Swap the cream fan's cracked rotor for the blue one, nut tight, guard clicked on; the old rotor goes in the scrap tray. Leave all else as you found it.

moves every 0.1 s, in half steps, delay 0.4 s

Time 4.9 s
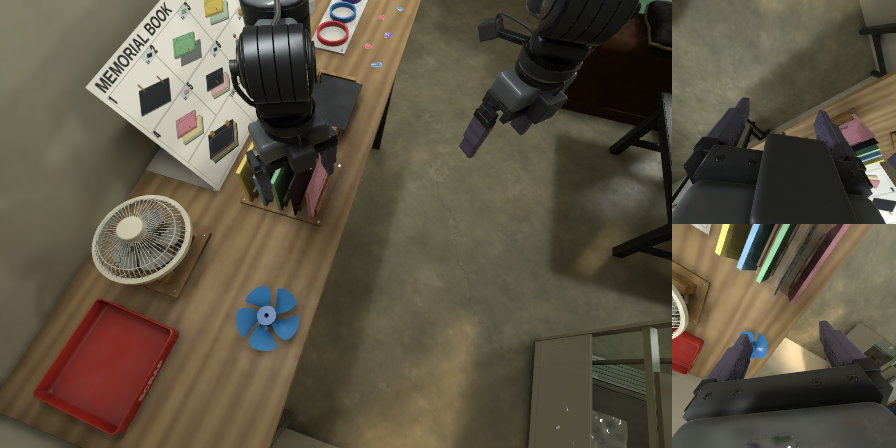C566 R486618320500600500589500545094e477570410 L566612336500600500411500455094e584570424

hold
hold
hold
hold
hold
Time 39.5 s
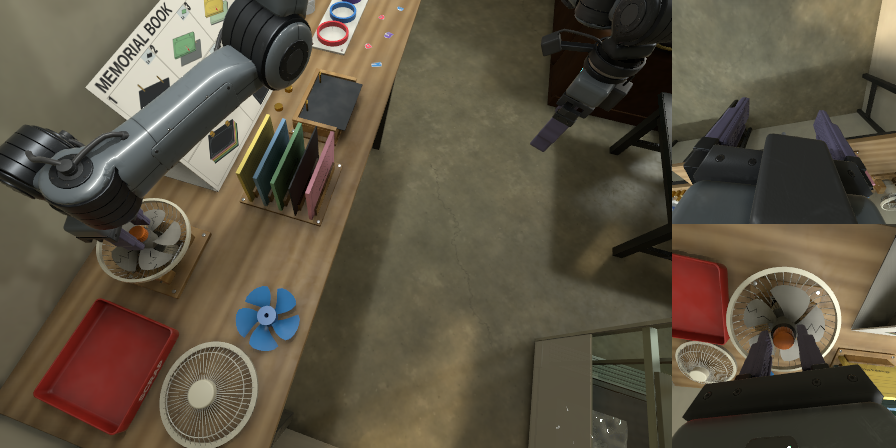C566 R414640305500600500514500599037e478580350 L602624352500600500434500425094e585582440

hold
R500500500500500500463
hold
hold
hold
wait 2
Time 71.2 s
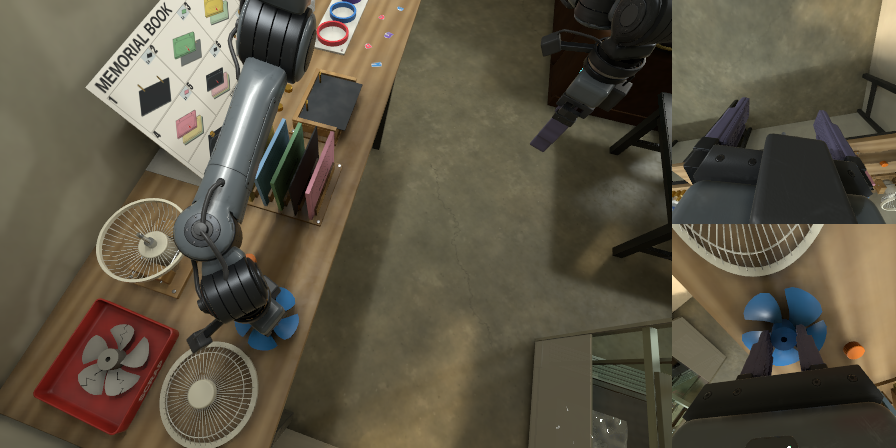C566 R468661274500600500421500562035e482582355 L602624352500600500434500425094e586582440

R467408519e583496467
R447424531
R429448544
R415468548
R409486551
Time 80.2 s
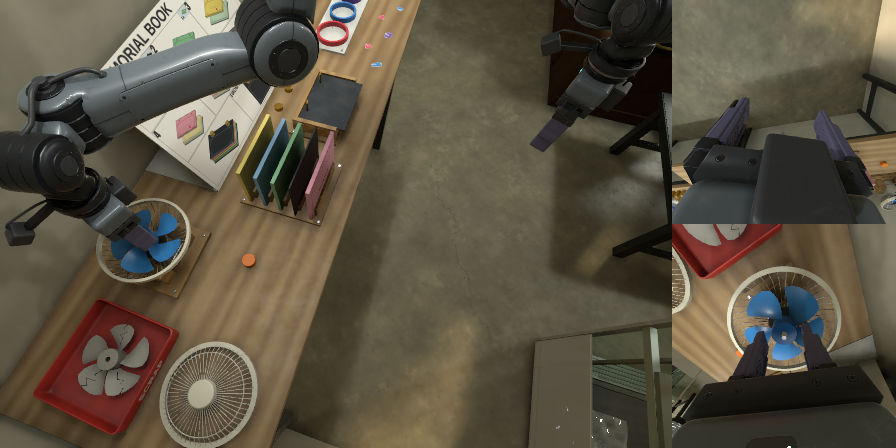C566 R414636305500600500421500562048e484581349 L602624352500600500434500425094e586582440

R596504494
R596512494
R585532494500498500500
R571556495
R547576498500498500500
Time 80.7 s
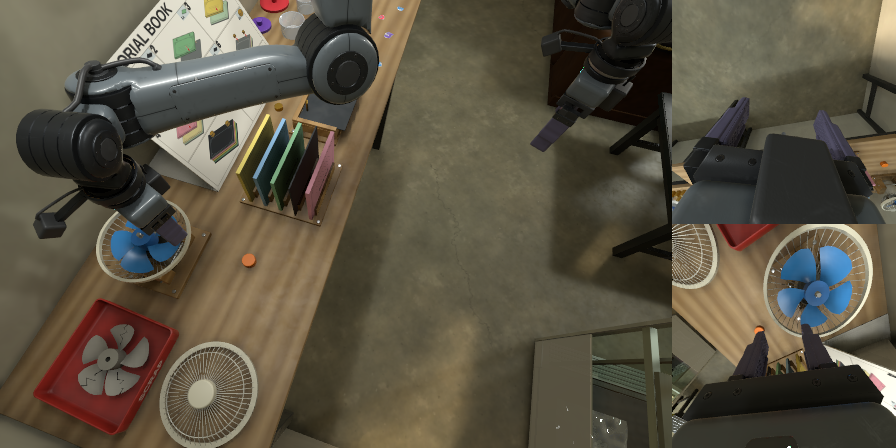C566 R436630304500600500421500561048e507582348 L602624352500600500434500425094e586582440

R524588497499498498500
R507588500
R501578502499498498500
R499558503
R498536501
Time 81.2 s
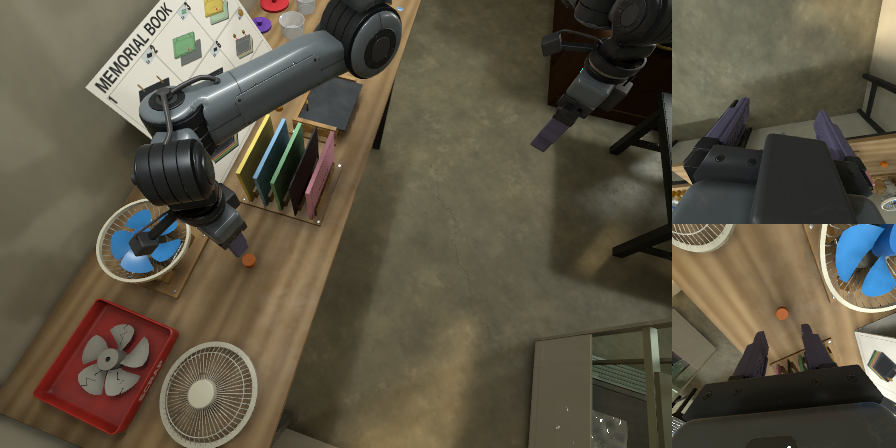C566 R456644302499600500420499560048e502585369 L602624352500600500434500425094e586582440

R498518501
hold
hold
R499500498
hold
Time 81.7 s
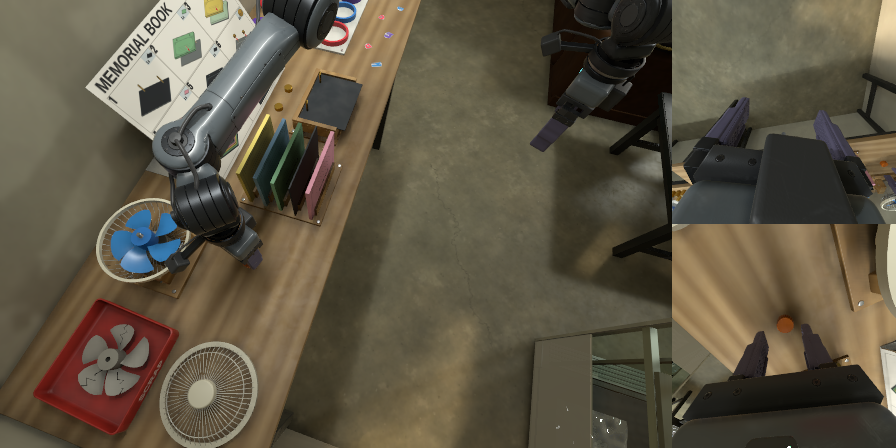C566 R456660302500600500419500559048e487583378 L602624352500600500434500425094e585582440

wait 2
R500508500500500500496
R499520498
R497532499
R496538500
R498532501
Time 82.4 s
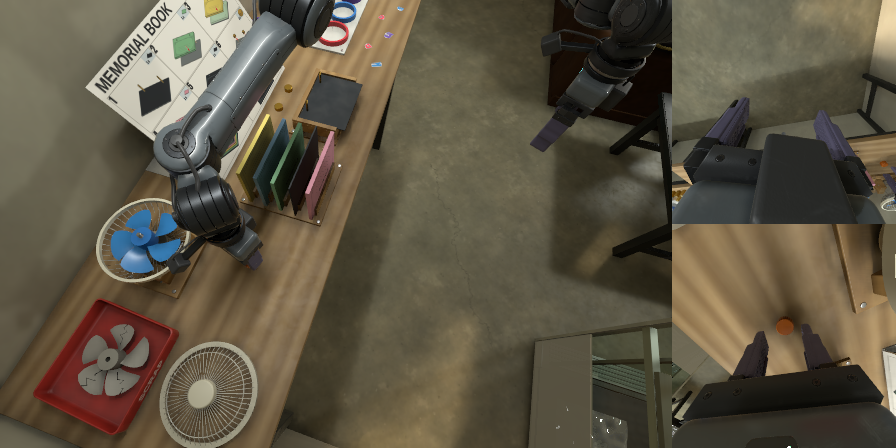C566 R456661302500600500419500559048e486583378 L602624352500600500434500425094e586582440

R500522500
R500512500
hold
hold
hold
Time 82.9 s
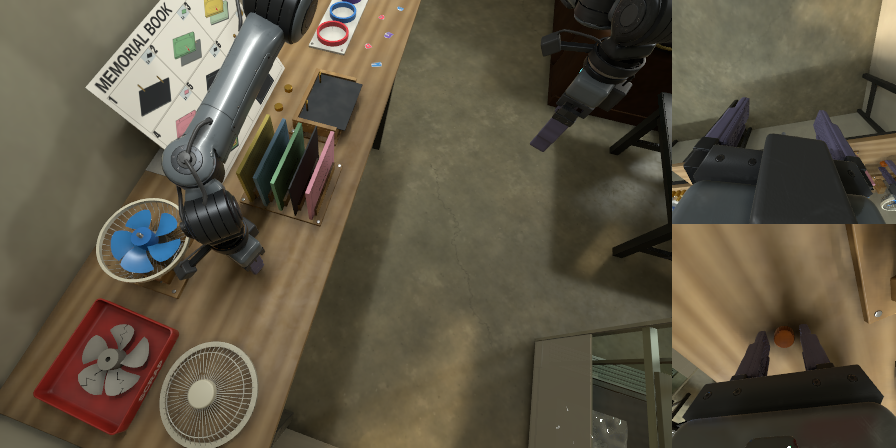C566 R456670302500600500419500559044e480582378 L602624352500600500434500425094e586582440

R500500500500500500460
R500500500500500500460
R500500500500500500460
hold
R500500500500500500464
hold
R500494500
R500482500e516504500
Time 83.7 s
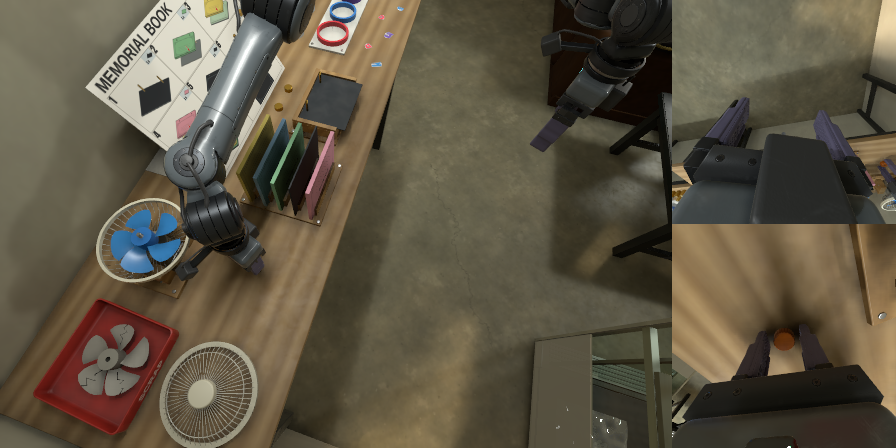C566 R456670302500600500419500559029e480582378 L602624352500600500434500425094e586582440

R500464500500502500500
R502446499
R499428498
R496414498502502499500
R490408499502504499500e608510423
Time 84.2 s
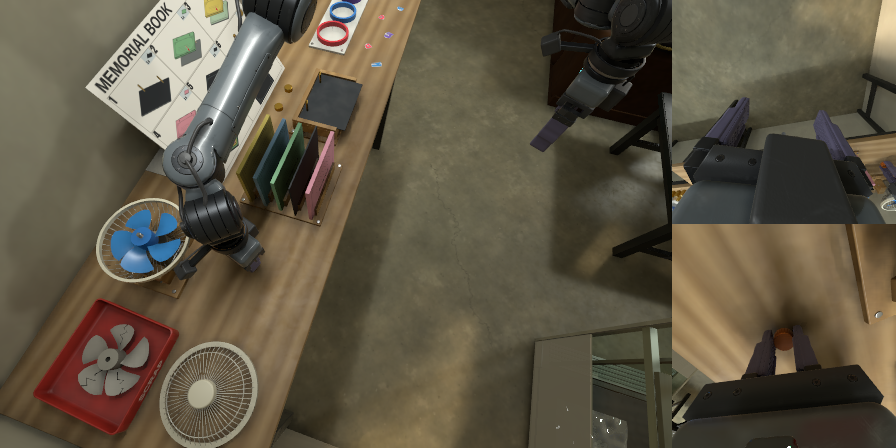C566 R456667302500600500419500559027e483583378 L602624352500600500434500425094e586582440

R479410501503504501500e608498411
R461420504503504501500e570490415
R437434507503504501500
R418454507503504501500
R408474505
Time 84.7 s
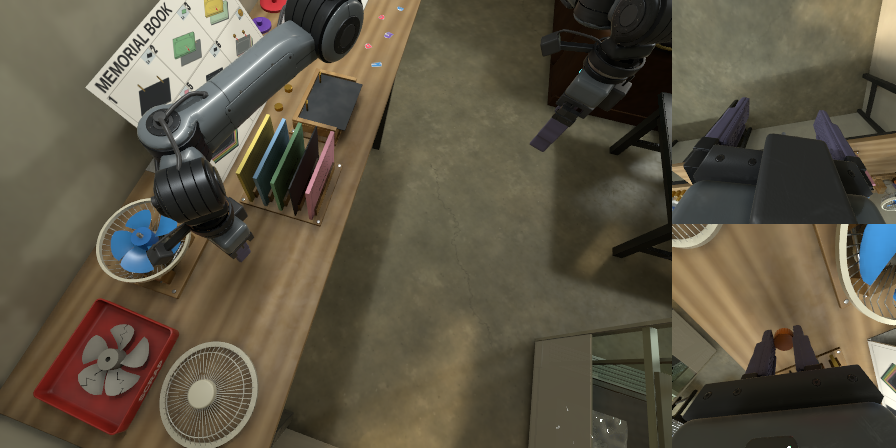C566 R454645302500600499421501561027e506584363 L602624352500600500434500425094e586582440

R404488506500502500500
R402496507500504500500
R411502506
R426512504499502503500
R449520504
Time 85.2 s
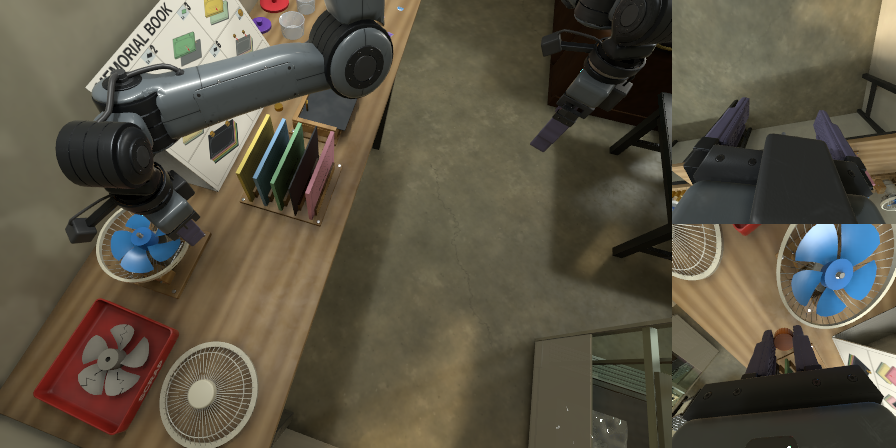C566 R434632304500600500423500563027e500582347 L602624352500600500434500425094e585582440

R476522503498502501500
R493518500
hold
hold
hold
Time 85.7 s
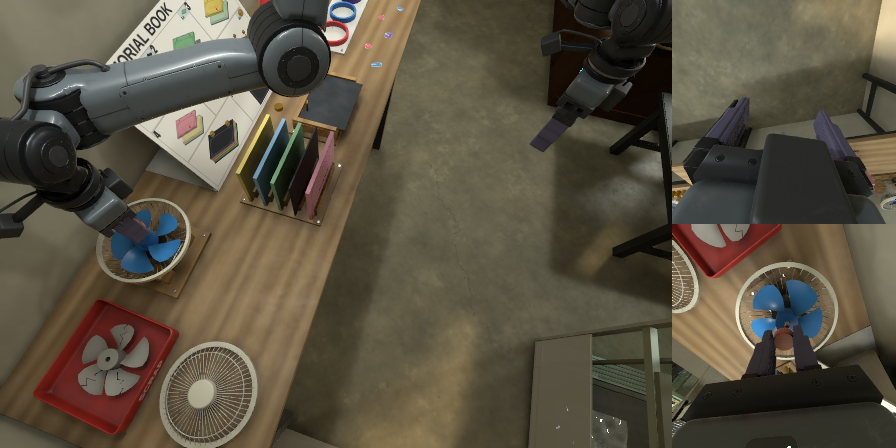C566 R414635306500600500424500565027e483581351 L602624352500600500434500425094e585582440

hold
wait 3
R501502497
R501508497
R499510498
R498510501
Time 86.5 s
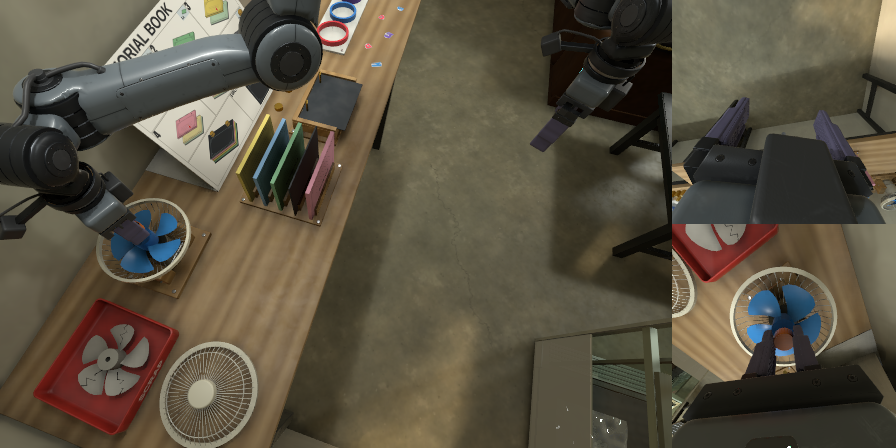C566 R414636306500600500424500565027e482581352 L602624352500600500434500425094e586582440

R500510500
R500512500
R501510502
R500500500
hold
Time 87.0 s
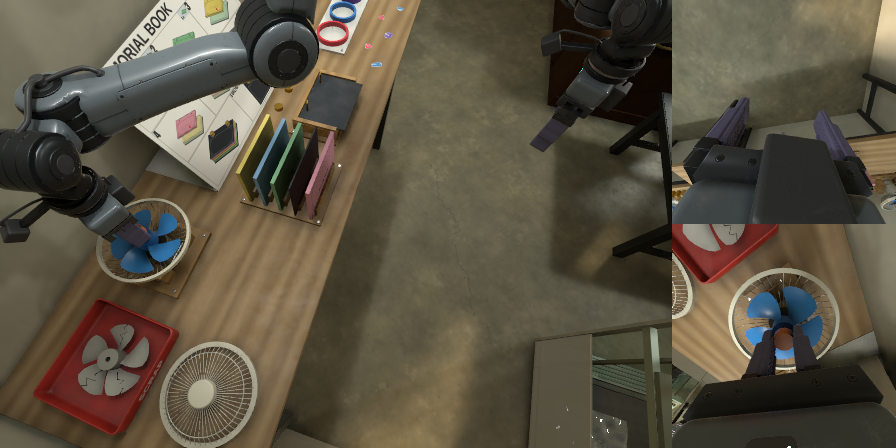C566 R414639305500600500424500565027e480581354 L602624352500600500434500425094e586582440

hold
hold
hold
hold
R501500502502544499500
R501502502502588499500
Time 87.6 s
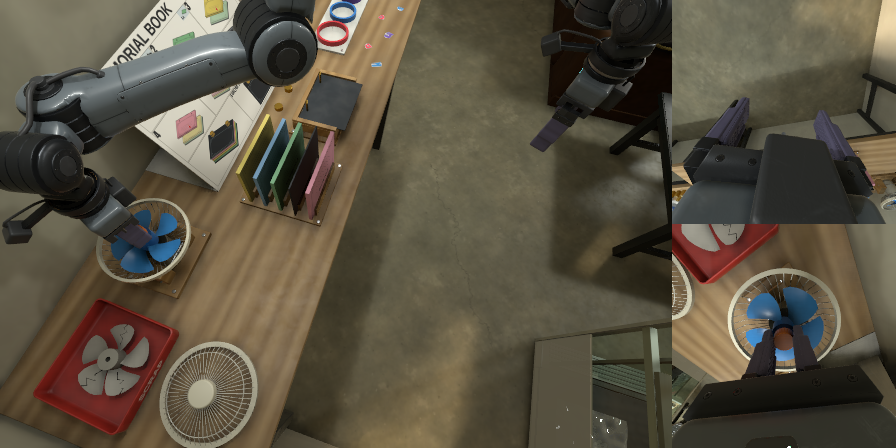C566 R413639305500600500424500565027e480581354 L602624352500600500434500425094e586582440

R501502502500602500500
R501502502500602500500
R501502502500602500500
R501502502500604500500
R501502502502604499500
R501502502502602499500
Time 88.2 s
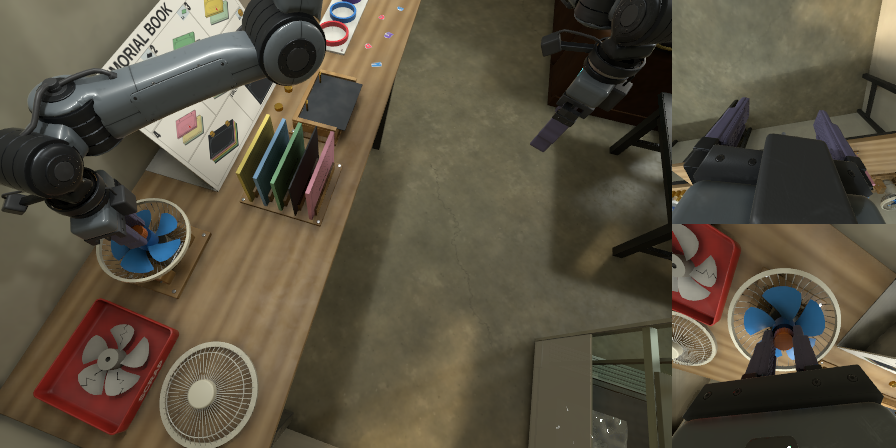C566 R413639305500600500487500599027e484582356 L602624352500600500434500425094e586582440

R503502501500602500500
R503502501500602500500
R503504501502602499500
R502504499500602500500
R502504499500602500500
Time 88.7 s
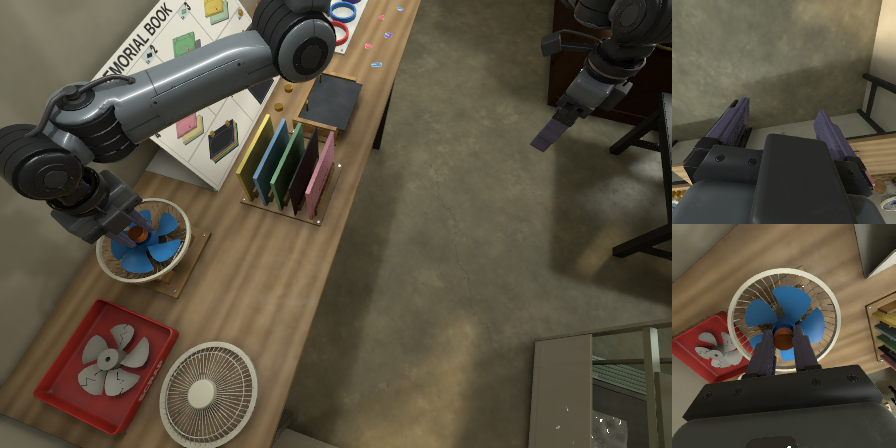C566 R413639306500600500576500565027e487583358 L602624352500600500434500425094e586582440

R502504499500602500500
R502504499500602500500
R500504500500602500500
R500504500500602500500
R500504500500602500500
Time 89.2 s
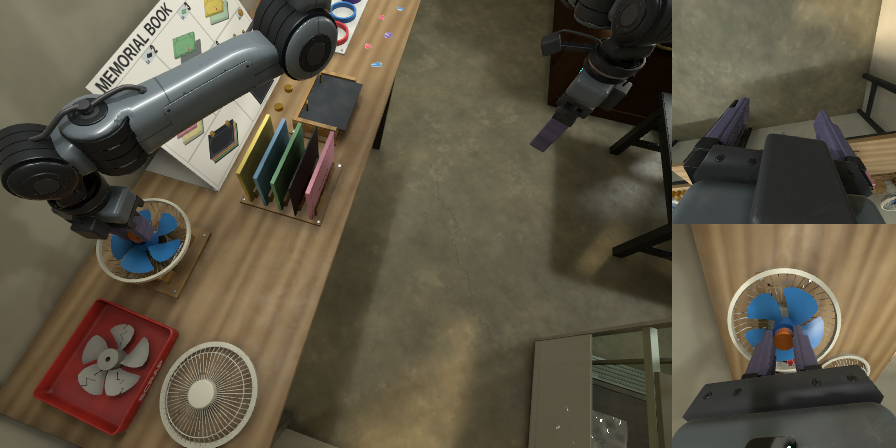C566 R414639306500600500596500472027e487583360 L602624352500600500434500425094e586582440

R500504500500600500500
R500504500500600500500
R500504500500602500500
R500504500500602500500
R500504500500602500500
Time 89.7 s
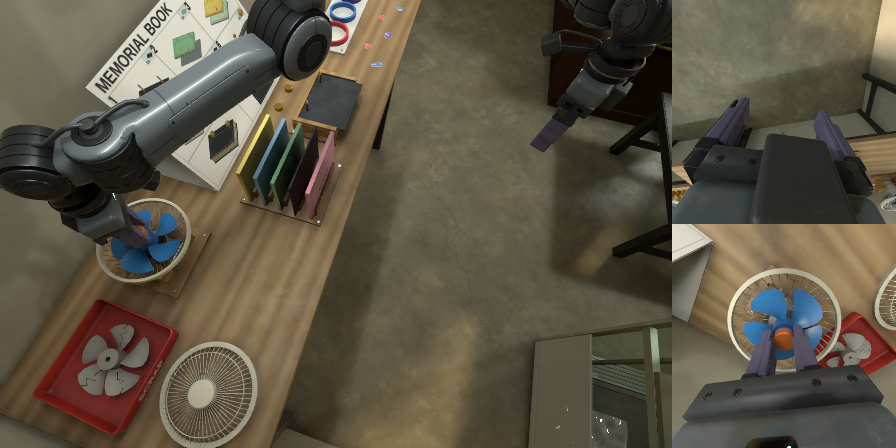C566 R414639306500600500530500405027e484582358 L602624352500600500434500425094e586582440

R500504500500602500500e482490473
R500504500500602500500
R500504500500602500500e496496486
R500504500500602500500e502500496
R500504500500602500500e502500496
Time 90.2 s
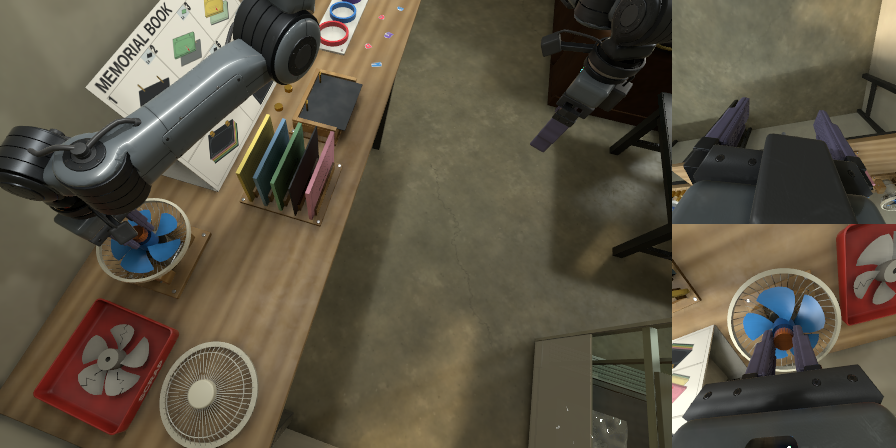C566 R414639305500600500437500423027e480581354 L602624351500600500434500425094e585582440

R499504503500602500500e503500498
R501504502500602500500e502500496
R501504502500602500500e502500499
R501504502500600500500e503500498
R501504502500600500500e502498499
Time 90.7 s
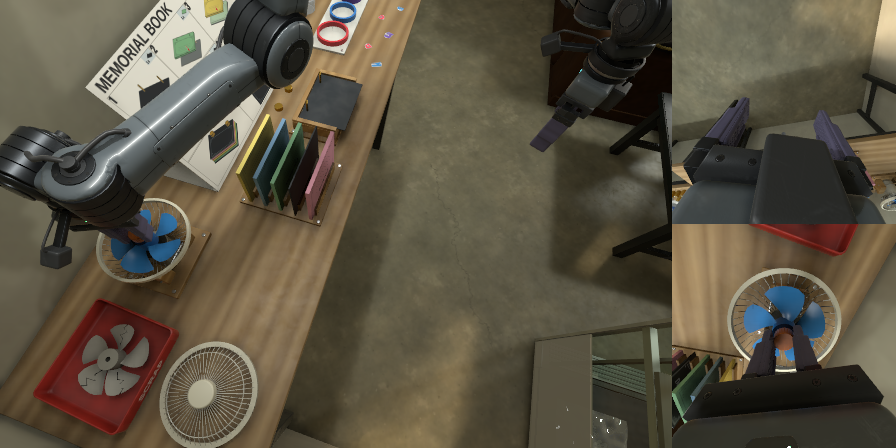C566 R414639305500600500401500511027e479580352 L602624351500600500434500425094e586582440

R501504502500602500500e502498499
R501504502502602499500e499498494
R501504502502598499500e498496492
R501504502500582500500
R501504502500562500500
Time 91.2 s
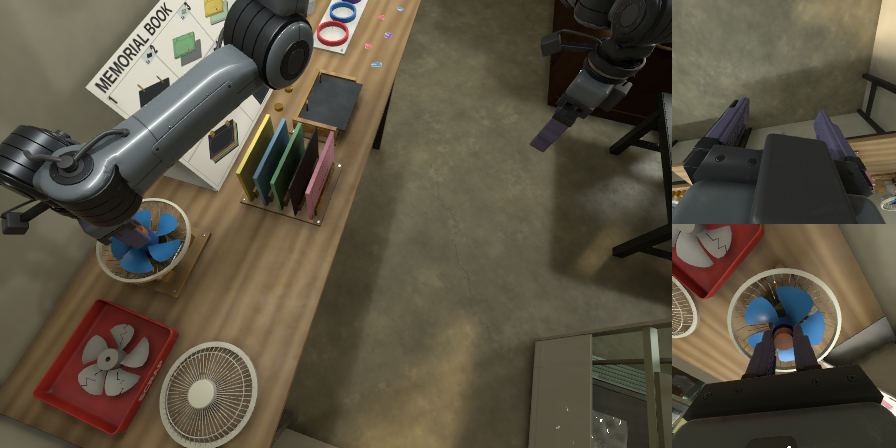C566 R413640305500600500454500589027e479580352 L602624352500600500434500425094e586582440

R501504502502534499500e497498495
hold
hold
hold
R500500500500500500500
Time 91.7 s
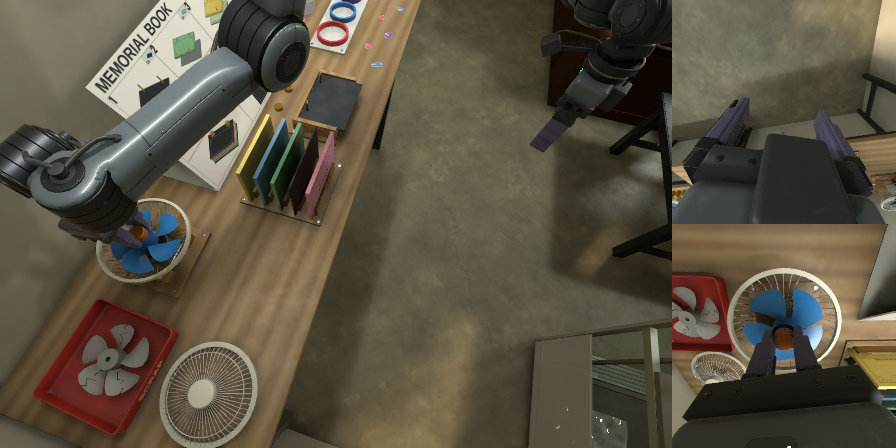C566 R413640305500600500519500598027e478579349 L602624352500600500434500425094e586582440

hold
hold
hold
R500500500500498500510
hold
R500500500500500500500
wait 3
